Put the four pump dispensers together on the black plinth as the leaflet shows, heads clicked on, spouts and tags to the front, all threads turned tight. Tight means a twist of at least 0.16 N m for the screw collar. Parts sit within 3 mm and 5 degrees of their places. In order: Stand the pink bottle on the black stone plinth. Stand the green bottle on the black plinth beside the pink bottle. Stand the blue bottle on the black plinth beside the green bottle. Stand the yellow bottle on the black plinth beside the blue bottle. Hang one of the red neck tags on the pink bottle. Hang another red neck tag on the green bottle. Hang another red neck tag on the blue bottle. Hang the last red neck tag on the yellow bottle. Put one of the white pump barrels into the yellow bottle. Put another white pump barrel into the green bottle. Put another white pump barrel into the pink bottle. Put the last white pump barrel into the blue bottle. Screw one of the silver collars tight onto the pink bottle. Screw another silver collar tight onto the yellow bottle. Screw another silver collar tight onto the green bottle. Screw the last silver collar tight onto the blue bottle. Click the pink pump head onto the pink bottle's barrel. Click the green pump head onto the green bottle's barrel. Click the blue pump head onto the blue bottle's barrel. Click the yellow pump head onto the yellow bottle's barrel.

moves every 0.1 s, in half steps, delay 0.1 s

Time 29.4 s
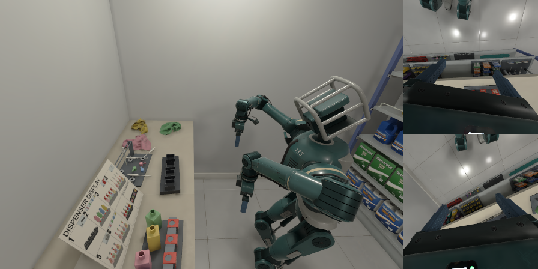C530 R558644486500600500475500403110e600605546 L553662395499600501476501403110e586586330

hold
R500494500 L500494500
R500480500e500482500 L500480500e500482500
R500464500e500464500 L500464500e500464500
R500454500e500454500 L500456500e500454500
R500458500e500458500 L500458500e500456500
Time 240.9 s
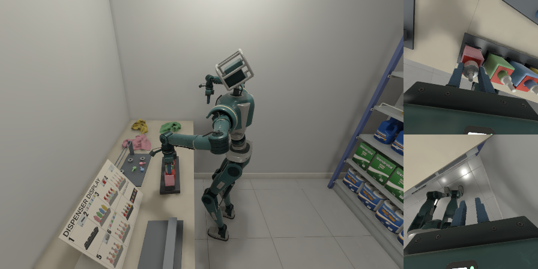C530 R521652657500600500521500598021e590610682 L460680461499600501485499599033e524608424

L498502501500600500500
L498502501501602502500e500506500
L498504501501604502500
L498504501501606502500
L498502501500608500500
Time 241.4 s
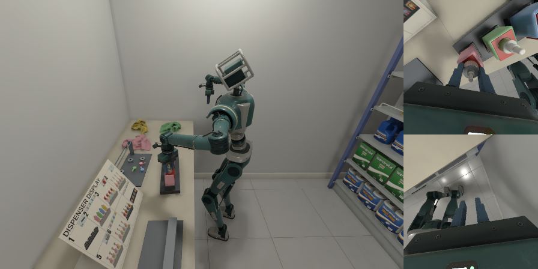C530 R521652657500600500521500598021e590610682 L460680461499600501570500571033e523609424

L498502501500608500500
L499502503501608502500e504504500
L499502503501606502500
L499502503500604500500
L498504501500604500500
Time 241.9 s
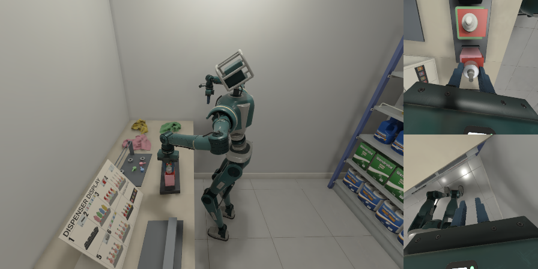C530 R521652657500600500521500598021e590611682 L460680461498600500598502482033e524609424

L498504501501602502500
L498504501503600501500e502506499
L499502503500596500500
L499502503500592500500
L501502502501590502500
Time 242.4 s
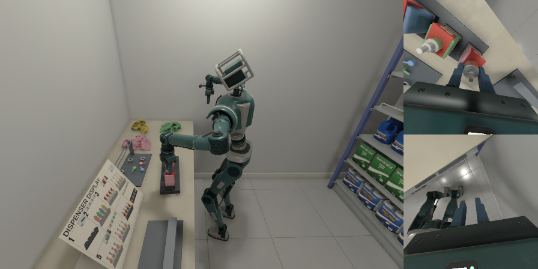C530 R521652657500600500521500598021e590610682 L460681461498600500547501412033e523609424

L500502500503586501500
L498502501502580499500
L499502503500570500500e502506499
L501502502500544500500
L501502502
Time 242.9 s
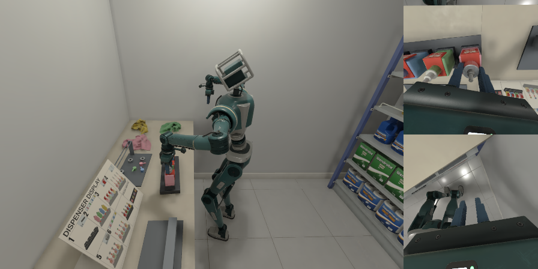C530 R521652657500600500521500598021e590611682 L460681461498600500478500402033e524609424

hold
hold
L500502500502500499513
hold
hold
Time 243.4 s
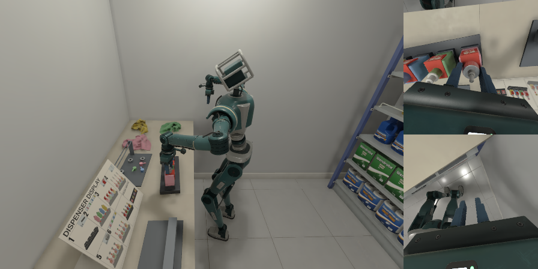C530 R521652657500600500521500598021e590611682 L460681461498600501475500403043e524609424

hold
L500500500500494500500
L500498500500470500500
L500498500500442500500
L500500500500424500500
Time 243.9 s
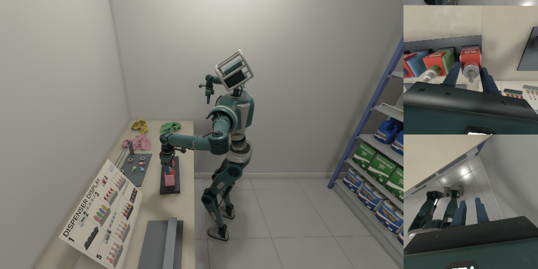C530 R521652657500600500521500598021e590611682 L460681461498600501489501401046e524609424

L500500500500418500500
L500500500500414500500
L500500500500410500500e503502498
L500500500500406500500
L500500500500404500500
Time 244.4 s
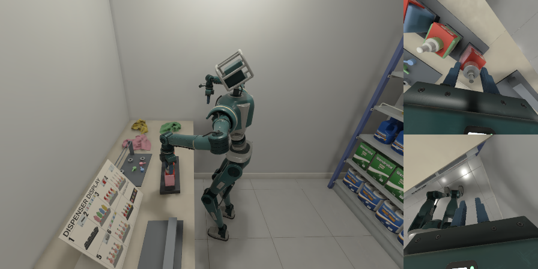C530 R521652657500600500521500598021e590611682 L460681461498600501562502422046e524609424

L500500500500400500500
L500500500500398500500e502504499
L500500500500396500500
L500500500500394500500
L500500500500394500500
